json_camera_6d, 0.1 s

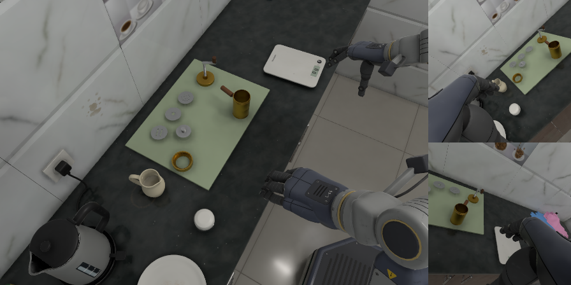R 356 -176 842, -10 47 88, -59 -73 33, 96, tips 15 -12 123, 21 106 124, 4 106 125, -13 107 122, -28 104 102. L 160 106 570, 3 42 91, 74 60 -30, 96, tips 15 12 123, 21 -106 124, 4 -106 125, -13 -107 122, -28 -104 102. Base. Camera 1881, -3 -49 -87
{"right": {"position": [0.356, -0.176, 0.842], "rotation": [-0.798, 0.488, -0.353, -0.594, -0.734, 0.329], "gripper": 0.096, "thumb": [0.015, -0.012, 0.123], "index": [0.021, 0.106, 0.124], "middle": [0.004, 0.106, 0.125], "ring": [-0.013, 0.107, 0.122], "little": [-0.028, 0.104, 0.102]}, "left": {"position": [0.160, 0.106, 0.570], "rotation": [0.674, -0.679, 0.293, 0.738, 0.603, -0.303], "gripper": 0.096, "thumb": [0.015, 0.012, 0.123], "index": [0.021, -0.106, 0.124], "middle": [0.004, -0.106, 0.125], "ring": [-0.013, -0.107, 0.122], "little": [-0.028, -0.104, 0.102]}, "base": [0.000, 0.000, 0.000]}

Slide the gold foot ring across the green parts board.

{"right": {"position": [0.356, -0.176, 0.842], "rotation": [-0.798, 0.489, -0.353, -0.594, -0.734, 0.328], "gripper": 0.096, "thumb": [0.015, -0.012, 0.123], "index": [0.021, 0.106, 0.124], "middle": [0.004, 0.106, 0.125], "ring": [-0.013, 0.107, 0.122], "little": [-0.028, 0.104, 0.102]}, "left": {"position": [0.160, 0.106, 0.570], "rotation": [0.674, -0.679, 0.292, 0.739, 0.603, -0.302], "gripper": 0.096, "thumb": [0.015, 0.012, 0.123], "index": [0.021, -0.106, 0.124], "middle": [0.004, -0.106, 0.125], "ring": [-0.013, -0.107, 0.122], "little": [-0.028, -0.104, 0.102]}, "base": [0.002, 0.000, 0.002]}
